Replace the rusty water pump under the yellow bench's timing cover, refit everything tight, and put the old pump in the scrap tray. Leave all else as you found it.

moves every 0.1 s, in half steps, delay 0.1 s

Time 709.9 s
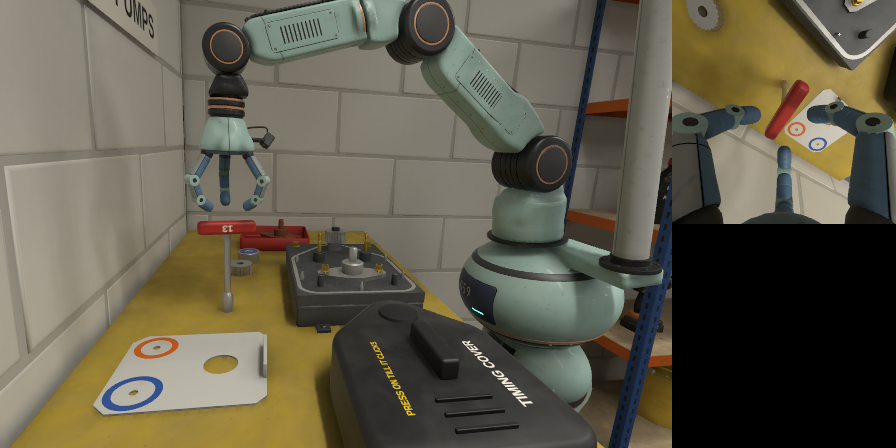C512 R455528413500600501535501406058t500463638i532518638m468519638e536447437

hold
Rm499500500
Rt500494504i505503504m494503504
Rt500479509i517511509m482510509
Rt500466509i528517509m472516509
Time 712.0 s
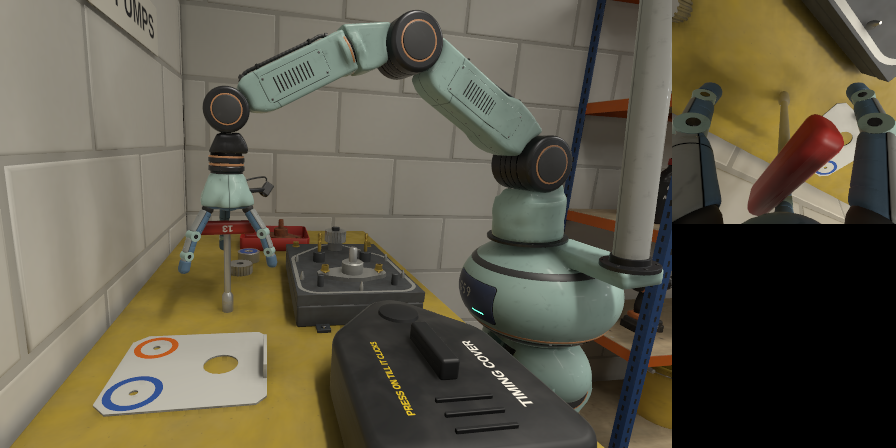C512 R455554413501600501535500406142t500418647i571541647m429541647e530456436

R500520500
hold
hold
hold
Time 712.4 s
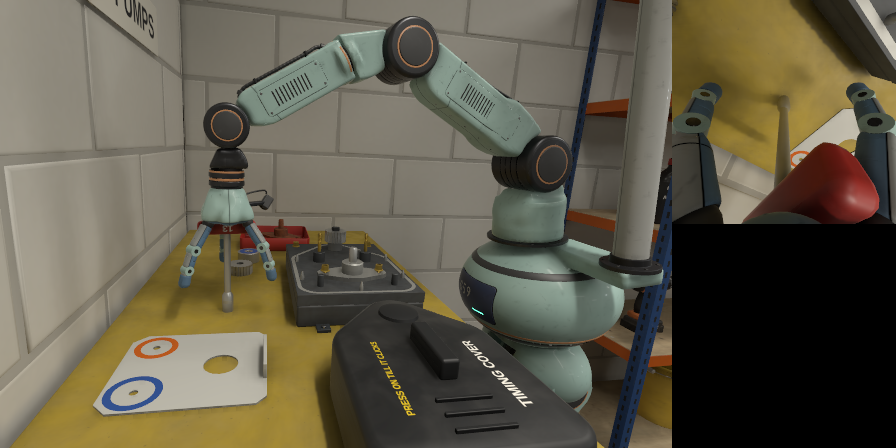C512 R455557413500600501535500406142t500418647i571541647m429541647e529457435

hold
Rt500498499i499499500m500500499
Rt500513504i486492505m513492505
Rt500520506m514492505
Rt500520506i486492504m514492504
Rt500521504i486492503m514492503
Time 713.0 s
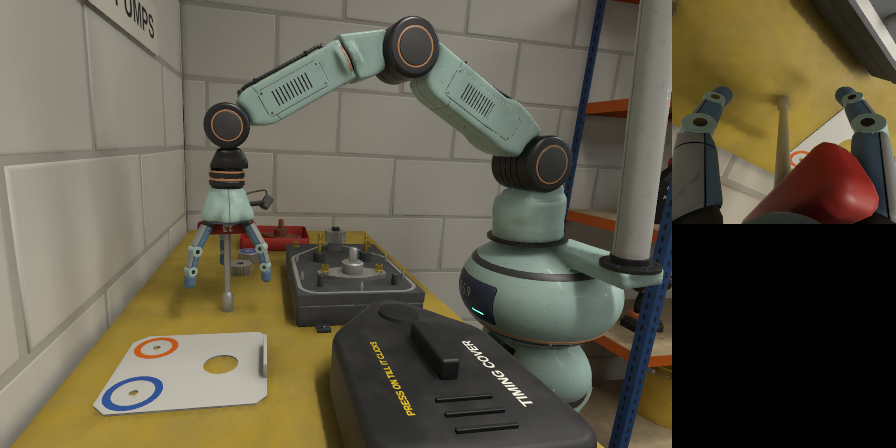C512 R455557413500600501535500406118t500435652i559534651m441534651e529457435

Rt500518502i486492502m514492502
Rt500514501i486492501m514492501
Rt500510500i486492501m514492501
Rt500508499i487492500m514492500
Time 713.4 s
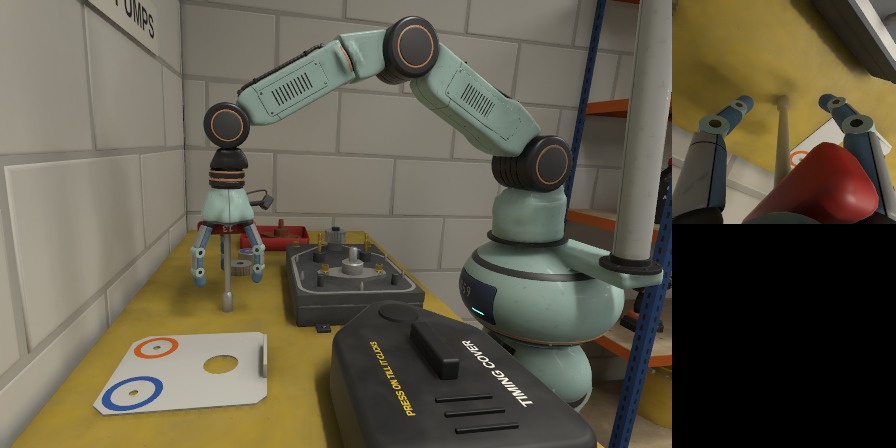C512 R455557413500600501535500406081t500453654i543525653m457525653e529457435

Rt500507498i489494499m511493499
Rt500508498m508495499
Rt500508497i495497498m505497498
Rt500525494i479488494m521488494
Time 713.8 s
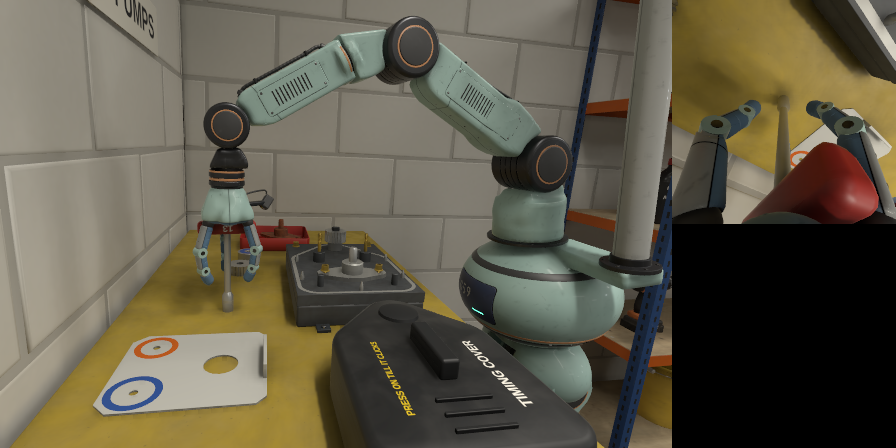C512 R455557413500600501535500406058t500463651i532519652m468518652e529457435

Rt500522495
Rt500520497i485491496
Rt500508499i492495498m508495498
Rt500505500i495497500m505497500
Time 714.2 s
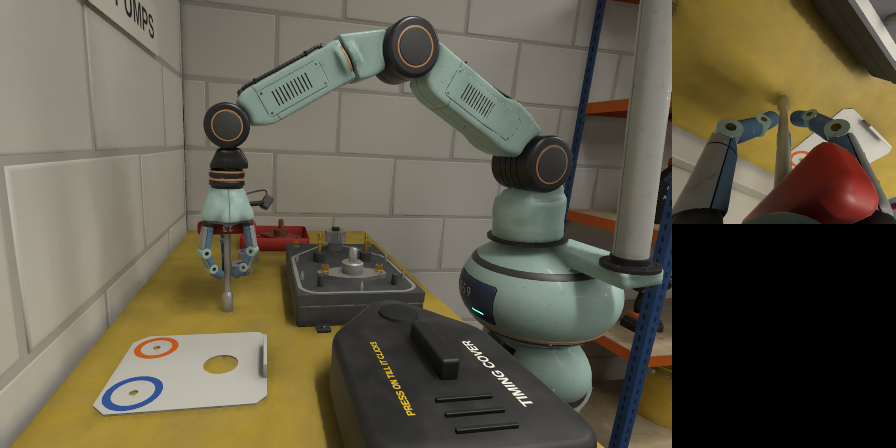C512 R455557413500600501535500406013t500487647i513508647m487507647e529457435

Rt500503498i496498498m503498498
Rt500507496i492495495m508496495
Rt500510494i487492491m513493491
Rt500511494
hold
Rt500510495
hold
Rm512493493
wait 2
R500480500500498500500t500514491i482490487m518489487
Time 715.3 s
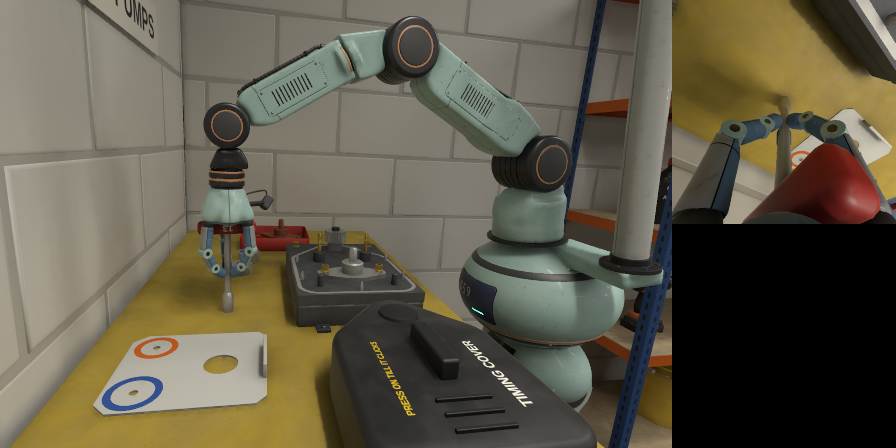C512 R455558413500600501535500406007t500489646i510506646m489506645e529457435

R500452500500496500500t500516490i480489485m520488485
R500418500500494500500i480488485
R500394500500492500500
R500382500500490500500
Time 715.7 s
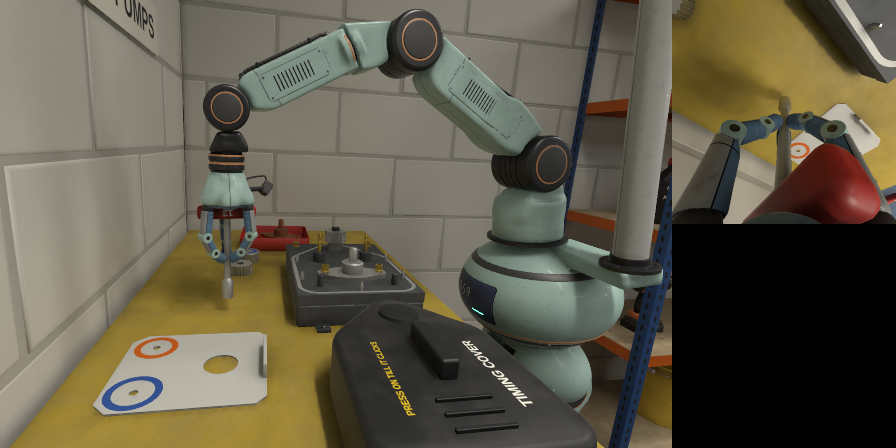C512 R455545413500600501538501407006t500490645i510506645m490506645e533450436

R500378500500490500500
R503378499500490500500
R512384503501488498500
R544408511501488498500
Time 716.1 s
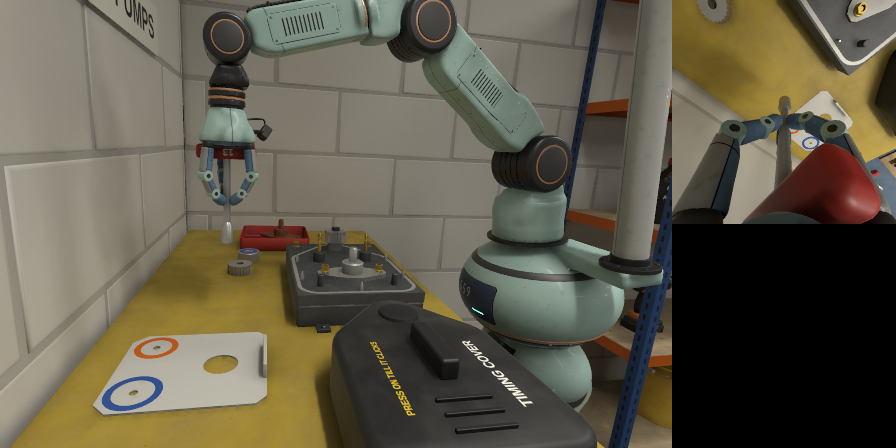C512 R455518413500600501545501411006t500490645i510506645m490506645e538443438

R581438517500488500500
R606466522500488500500
R617488527499490497500
R617500527499490497500
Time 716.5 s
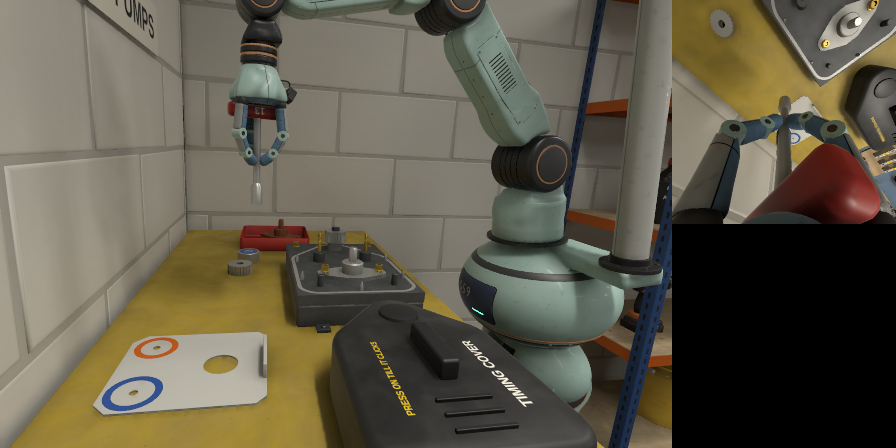C512 R473507417499600501553501415006t500490645i510506645m490506645e558425444

R617502527501490498500
R619500528501490498500
R620498527501490498500
R618500525501490498500
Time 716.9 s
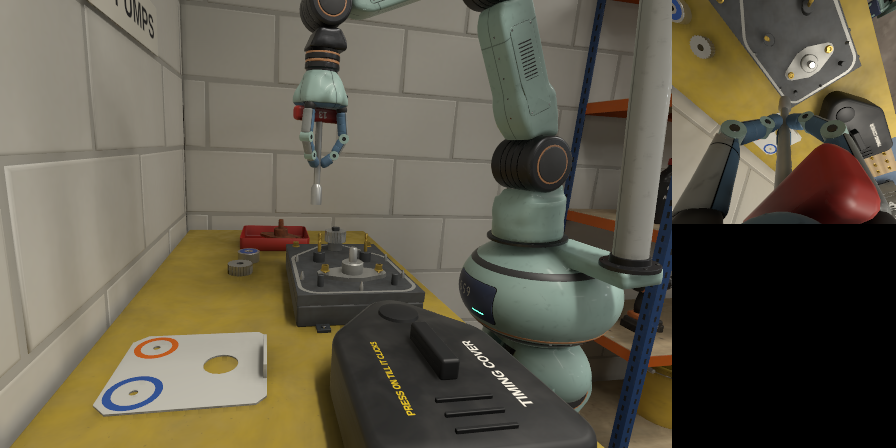C512 R500507423500600501559501420006t500490645i510506645m490506645e580414450

R614508525499490497500
R595538521499488497500
R569572516501488498500
R536596508501490498500
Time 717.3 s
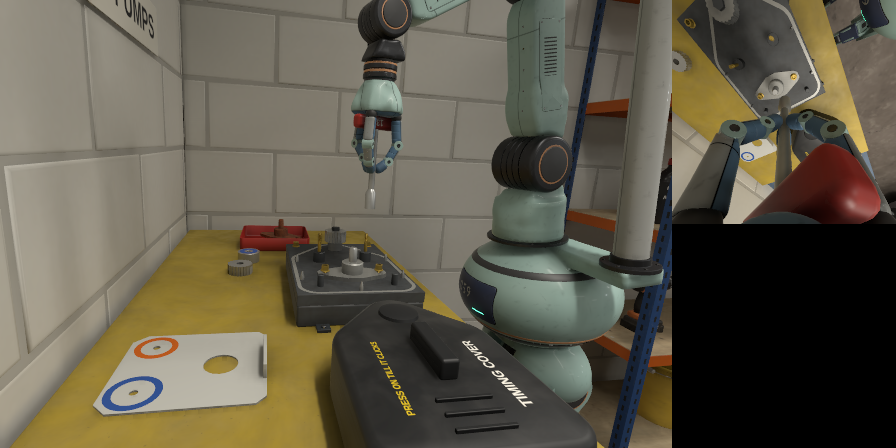C512 R522513428499600501566501425006t500490645i510506645m490506645e595411456

R512604501499490497500
R500586500498492499500
R498556499500496500500
R502528501
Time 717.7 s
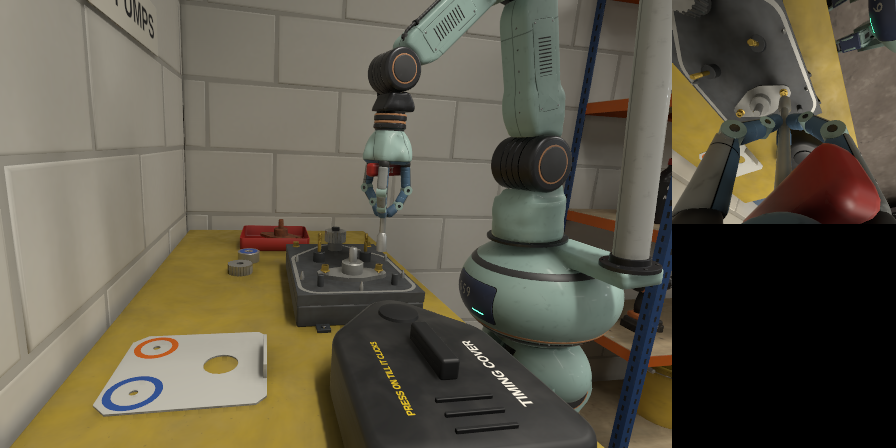C512 R525533429501600500571500430006t500490645i510506645m490506645e585413452

hold
hold
hold
R497502501
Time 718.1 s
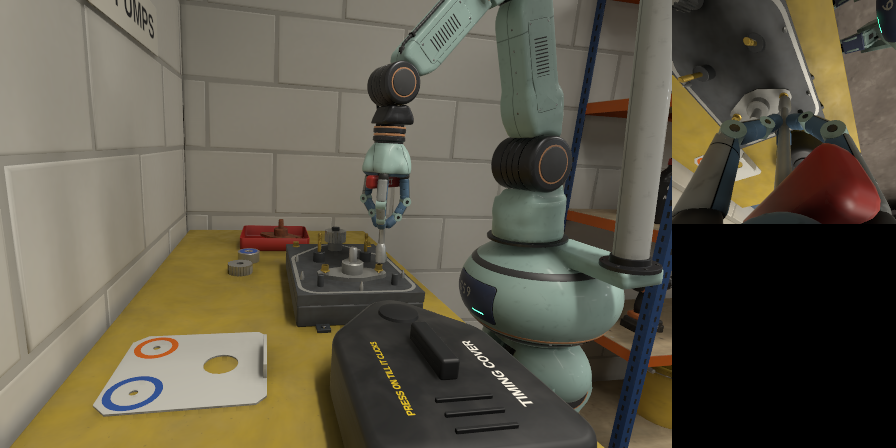C512 R525535429501600501571500430006t500490645i510506645m490506645e584413452

R497506501500498500500
R497506501
R499504502
R500504500
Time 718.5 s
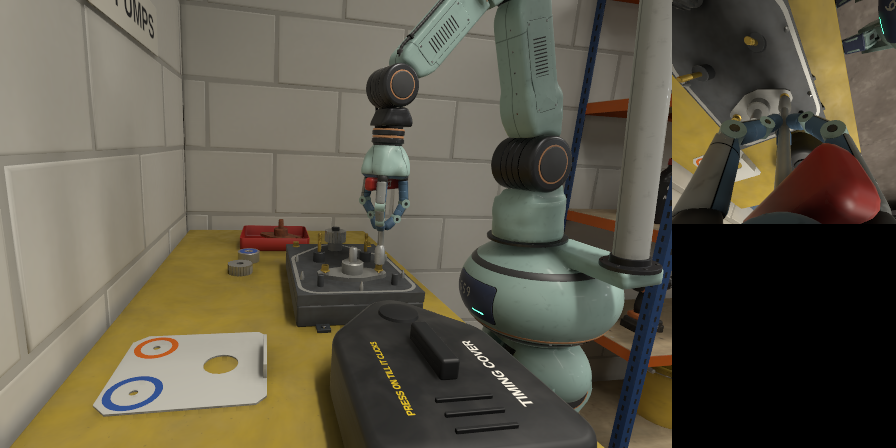C512 R525536429501600501572500430006t500490645i510506645m490506645e583413451

R500506500
R500506500
R500506500
hold
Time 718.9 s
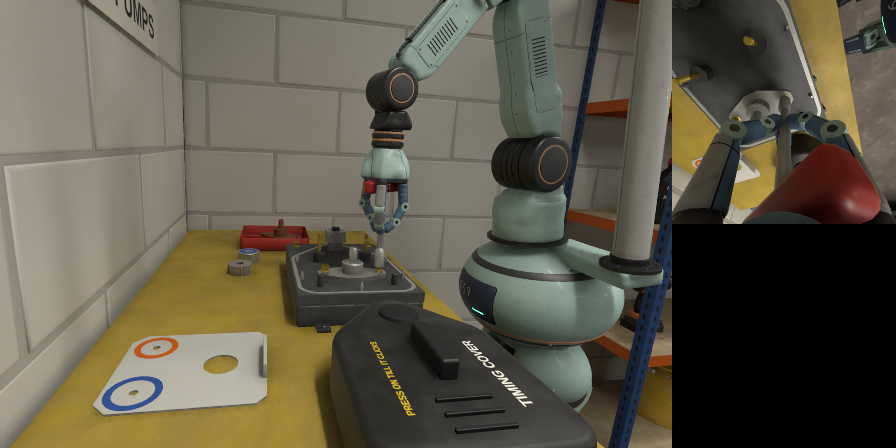C512 R525538429501600501572500430006t500490645i510506645m490506645e582414451

hold
hold
R500500500499550502500
R501502498499600502500
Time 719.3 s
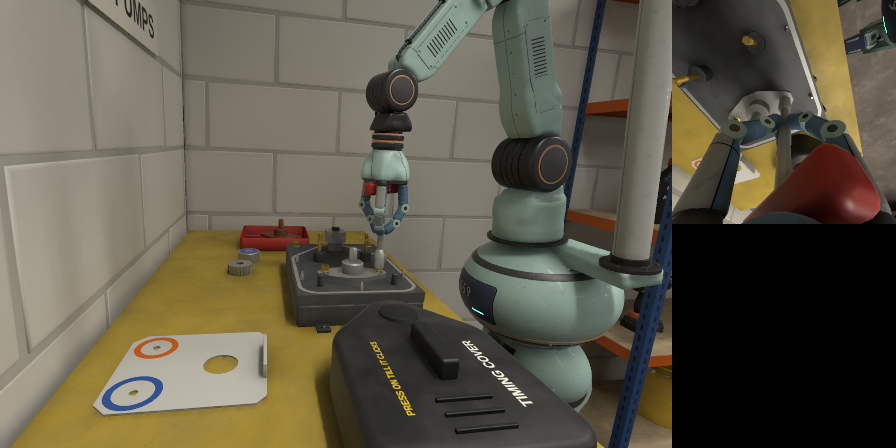C512 R525538429500600501561500421006t500490645i510506645m490506645e582414451

R501500498500616500500
R501500498500616500500
R501500498500620500500i480490486m520488486
R500500500499618502500
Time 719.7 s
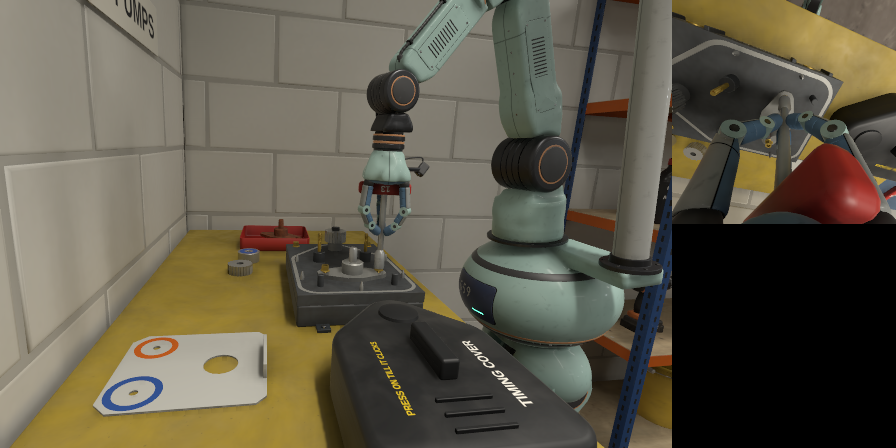C512 R525538429501600501477501403006t500489646i510505645m490505645e582414451

R500500500499618502500
R500498500499618502500
R498500499500618500500
R498500499500618500500
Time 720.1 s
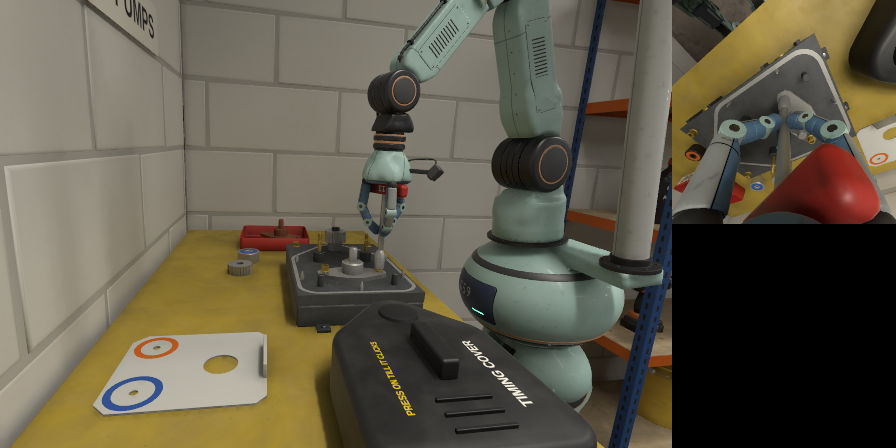C512 R526539429501600501409501458006t500489646i510505645m490505645e582414451

R500498500499618502500
R500498500499616502500
R500500500499616502500
R498500499500618500500
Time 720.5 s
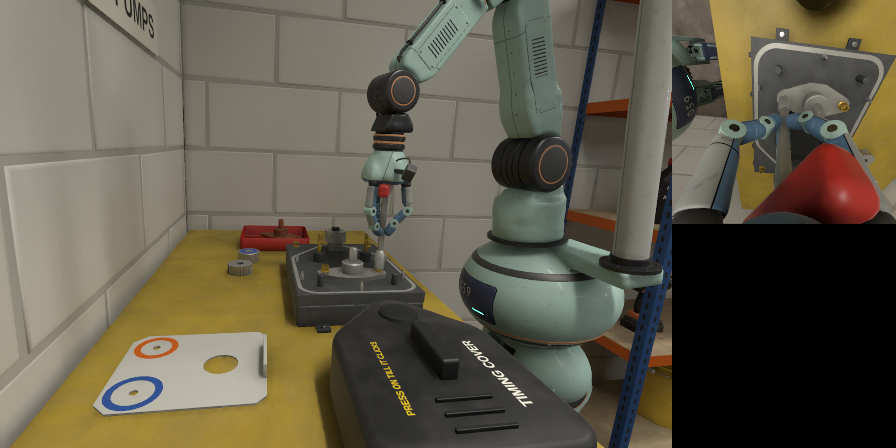C512 R526539429500600500410500544006t500489646i510505645m490505645e582414451

R498498499500616500500
R500500500502618501500
R500500500502618501500
R499498502500616500500
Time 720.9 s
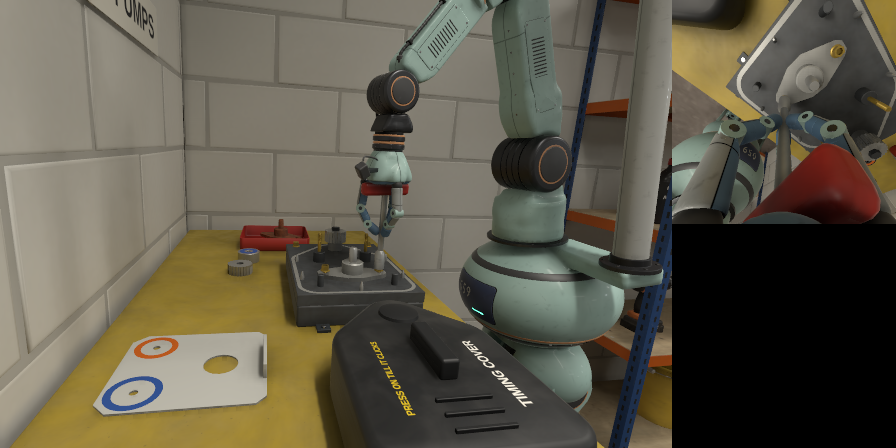C512 R525539429501600500478500598006t500489646i510505645m490505645e582414451

R499500502500616500500
R500500500502616501500
R500498500502618501500
R502498501500606500500
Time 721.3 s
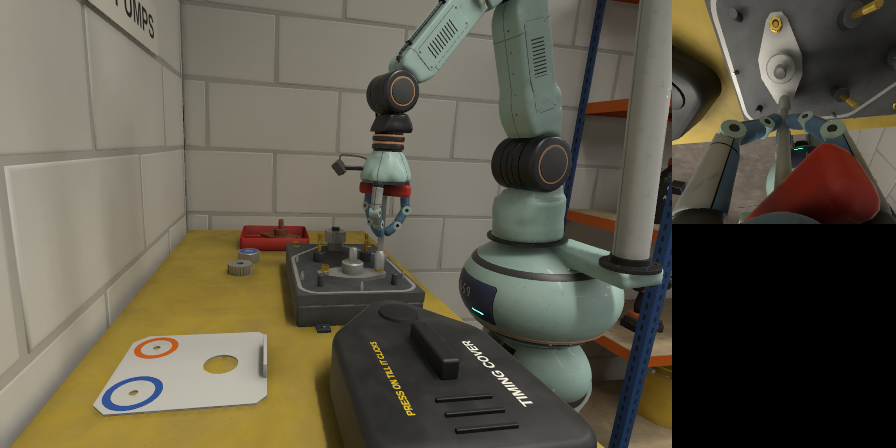C512 R525539429500600500562499579006t500489646i510505645m490505645e582414451

R502492501500552500500
R500486500500492500500
R500482500500474500500
R500484500501474498500
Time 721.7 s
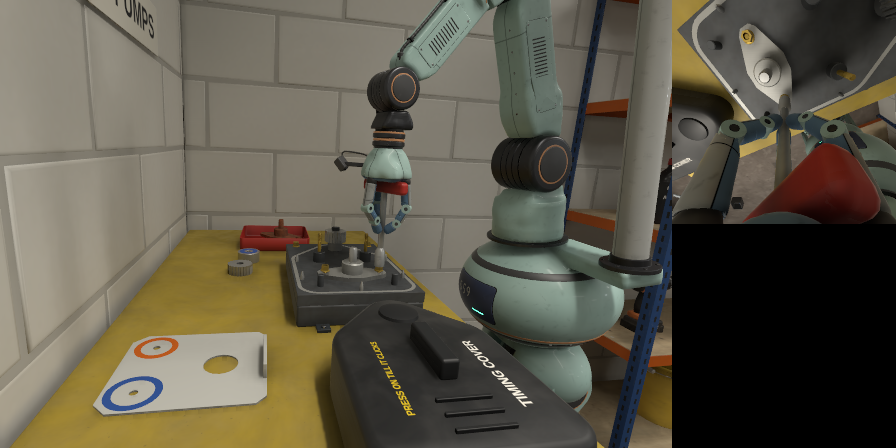C512 R525536429500600500572500570006t500489645i510506645m490505645e583413451

R500492500501442498500
R499498497500406500500
R501500498500390500500
R503498499500386500500
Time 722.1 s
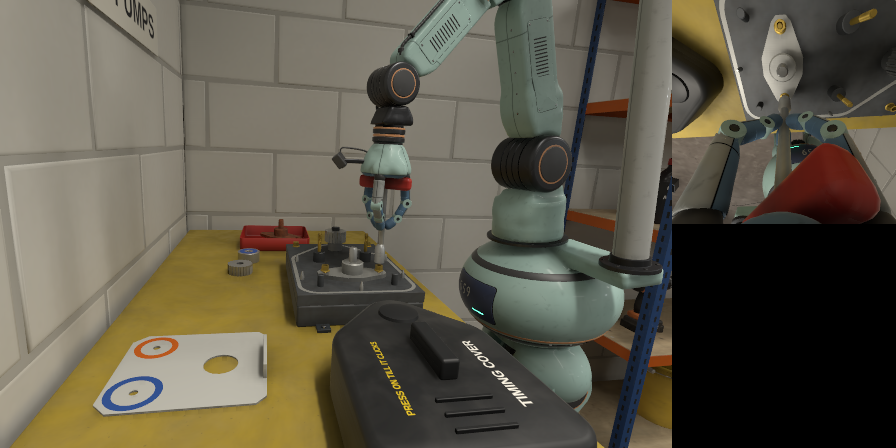C512 R525536428500600501519499598006t500489645i510506645m490505645e584413451

R502498501500386500500
R502500501500388500500
R502500501500388500500
R502498501500386500500
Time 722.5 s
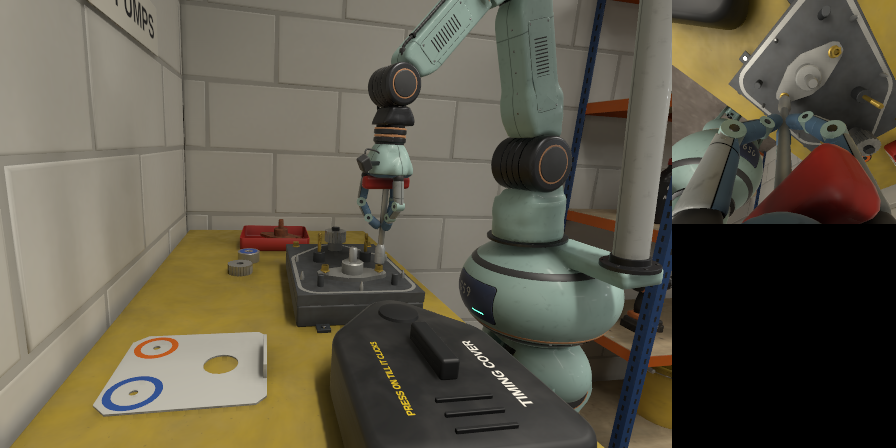C512 R526536429500600501438500578006t500489645i510506645m490505645e584413451

R500498500500386500500
R500498500500386500500
R499500502501388498500
R501500503501388498500
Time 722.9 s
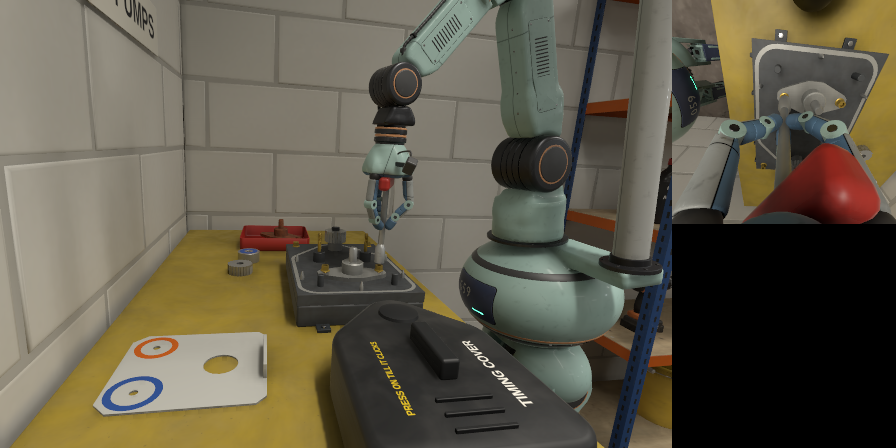C512 R526536429500600501400500503006t500489645i510506645m490505645e584413452

R499498502500386500500
R499498502500386500500
R499500502500388500500
R500500500500388500500
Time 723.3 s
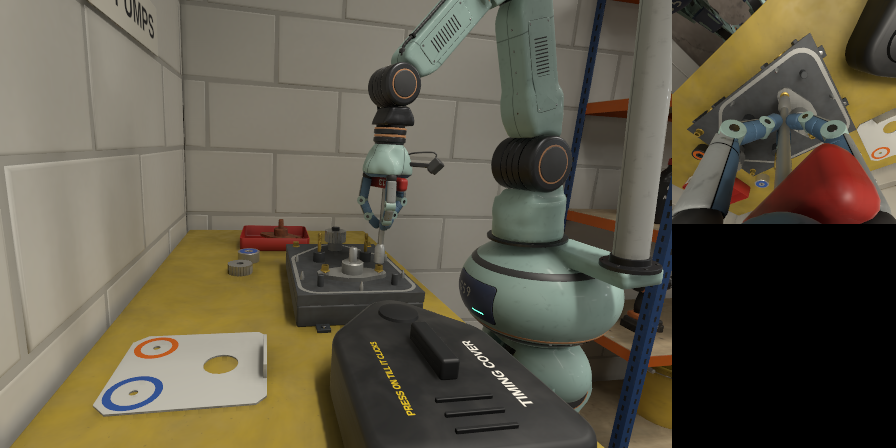C512 R525536429500600500433500426006t500489645i510506645m490505645e584413452

R500498500500388500500
R498498499501386498500m520487485
R497498501501386498500
R499500502500386500500
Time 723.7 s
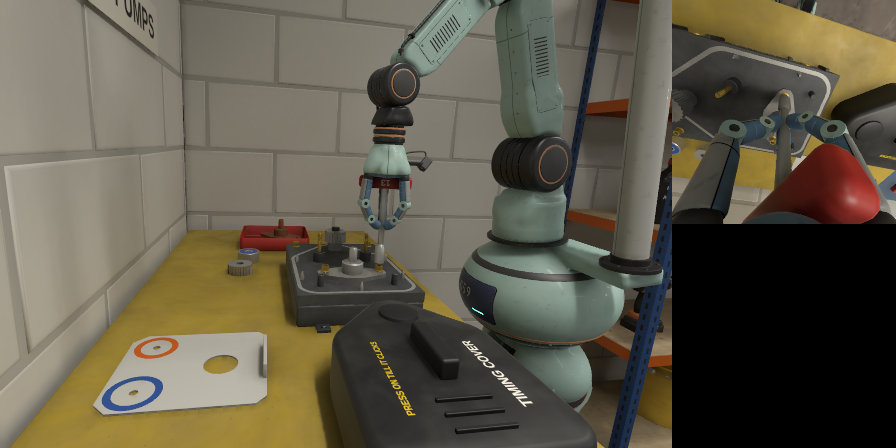C512 R525536429501600501512501401006t500489645i510506645m490505645e584413451

R500500500500386500500
R501498498500388500500
R499498497500386500500
R498500499500394500500
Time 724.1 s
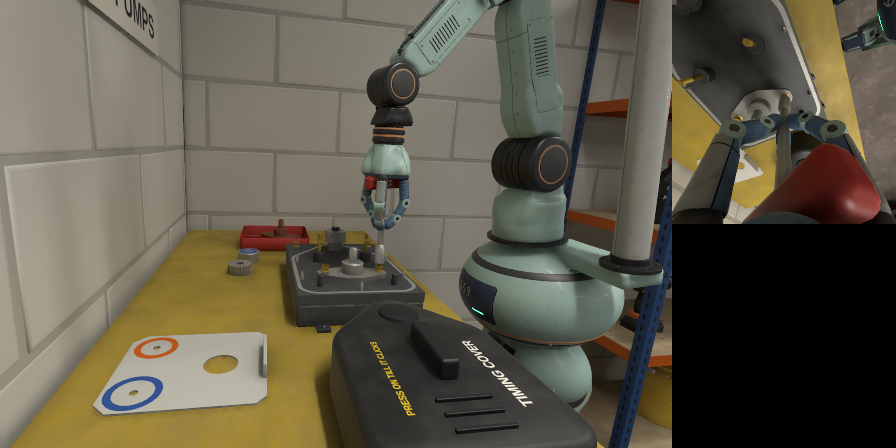C512 R525536429500600501583500445006t500489645i510506645m490505645e584413451

R500500500500434500500
R500498500500476500500
hold
hold
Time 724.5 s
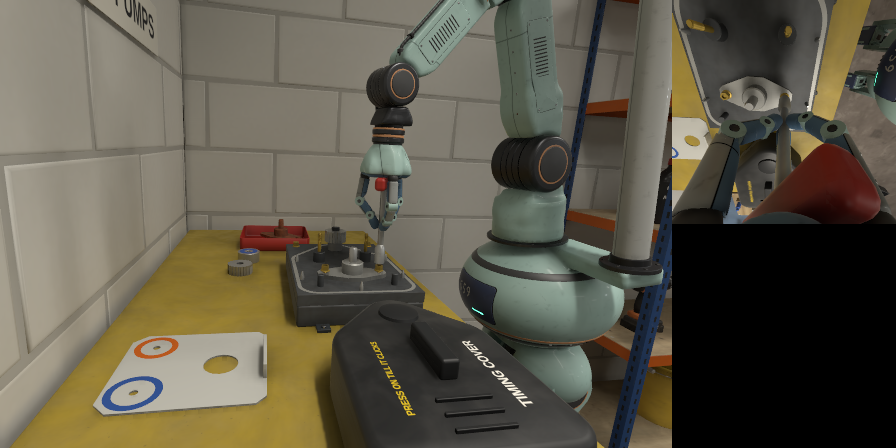C512 R525536429500600501596500472006t500489645i510506645m490505645e584413451

R500502500
R502506501
R502508501
R500508500
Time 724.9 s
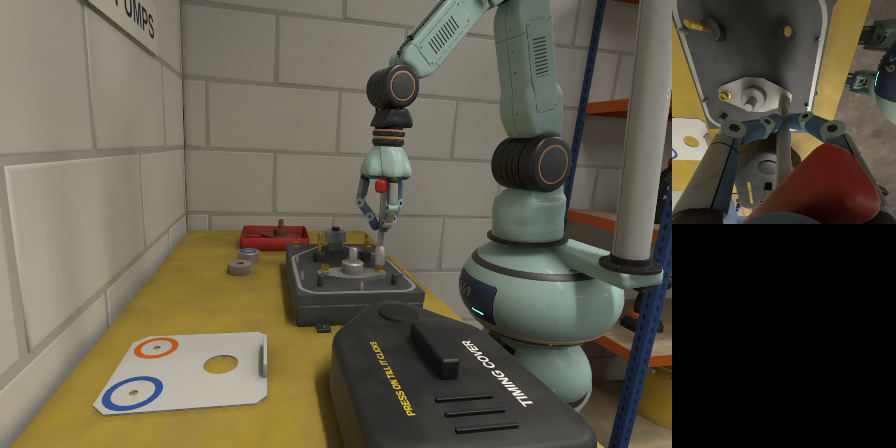C512 R525537429501600501596500471006t500489645i510506645m490505645e583413451

R500508500
R500506500
hold
hold
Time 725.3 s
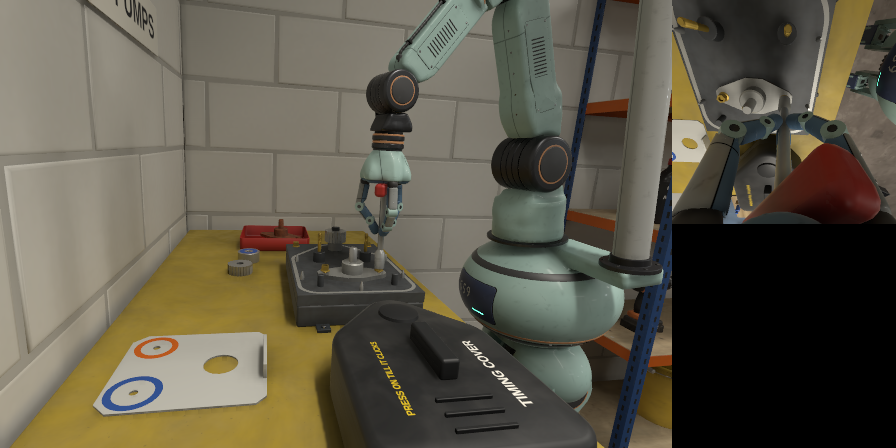C512 R525538429501600501596500471006t500489645i510506645m490505645e582414451

hold
R500500500500546500500i481489487
R502500501500592500500
R502500501500608500500
R502500501500610500500
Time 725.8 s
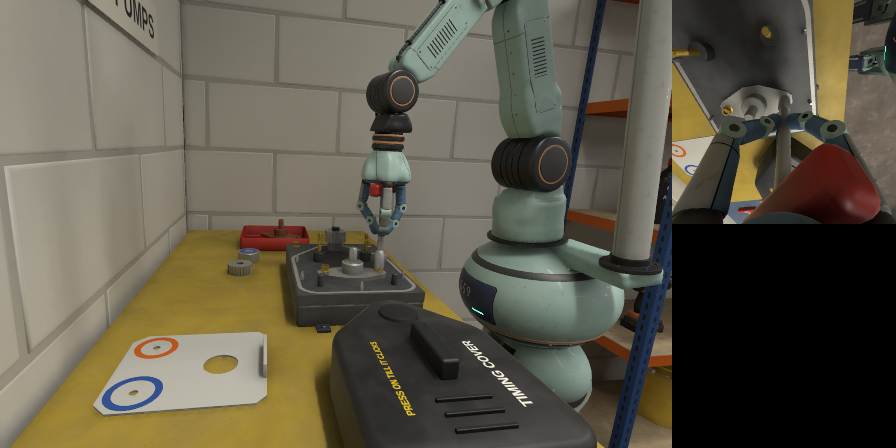C512 R525539429500600501575500433006t500489645i510505645m490505645e582414451

R502500501500610500500
R502500501500608500500
R500500500500608500500
R500500500500610500500
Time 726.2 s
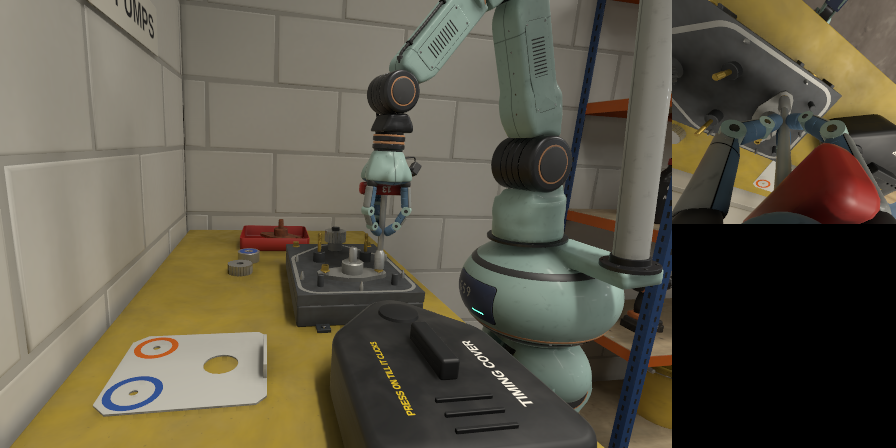C512 R525539429500600500502500400006t500489645i510505645m490505645e582414451

R500500500500612500500
R500500500500610500500
R500500500500608500500
R500500500500608500500
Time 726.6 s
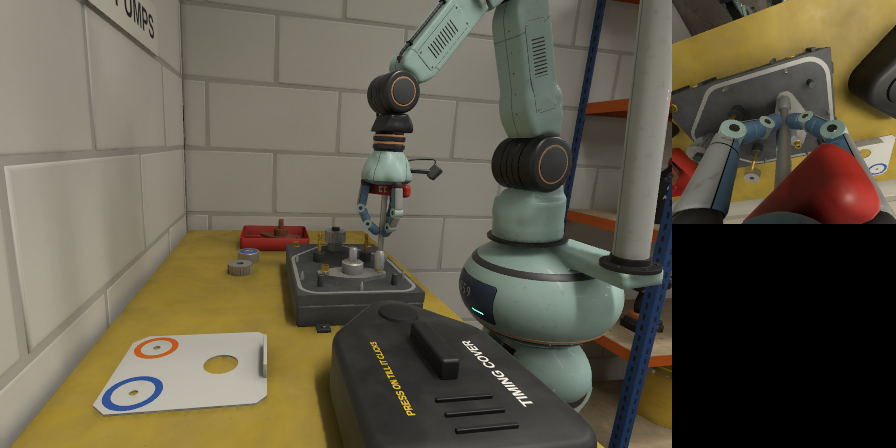C512 R526539429501600500427501432006t500489645i510505645m490505645e582414451

R500500500500610500500
R500500500500610500500
R500500500500610500500
R500500500502608501500
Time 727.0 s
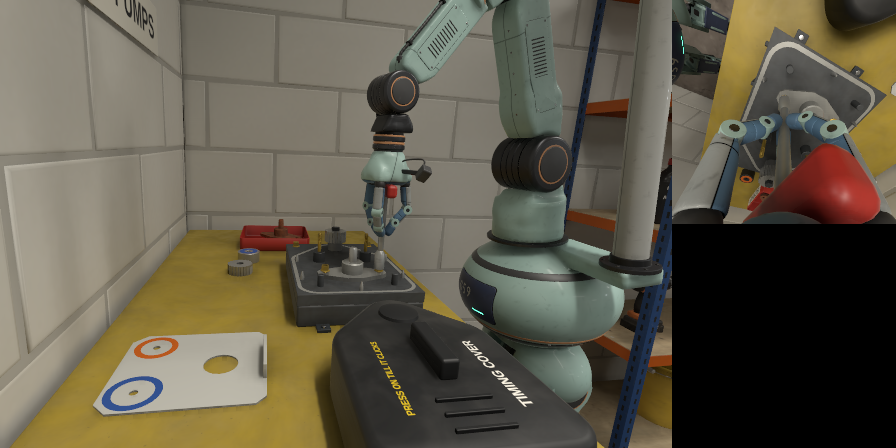C512 R526539429501600500400501509006t500489645i510505645m490505645e582414451

R500500500502608501500
R500500500500610500500
R500500500500610500500
R500500500500610500500
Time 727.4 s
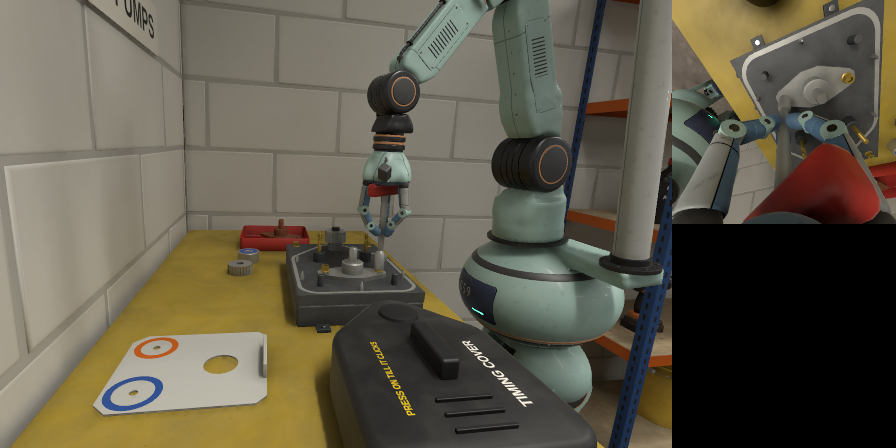C512 R526539429501600500439500579006t500489646i510505645m490505645e582414451

R500500500500610500500
R499500502502610501500
R499500502502608501500
R502500501500610500500
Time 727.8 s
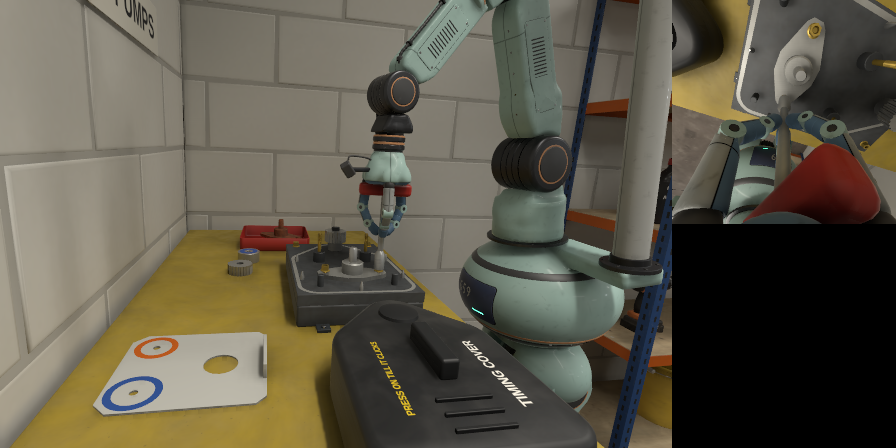C512 R525539429500600500517500599006t500489646i510505645m490505645e582414451

R502500501500610500500
R500498500500600500500
R500492500501544498500
R500486500501490498500
